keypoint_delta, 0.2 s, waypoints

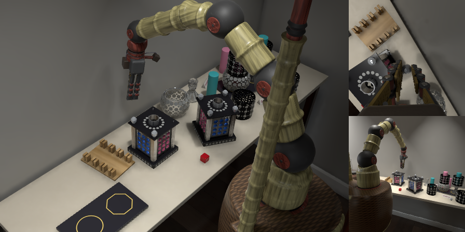R -116 1069 1386, -10 99 -1, -32 -2 95, 21. Base. Camera 2056, 3 65 76, 100 -5 0

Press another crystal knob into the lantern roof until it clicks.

R536471492497501523510502484 B501500500
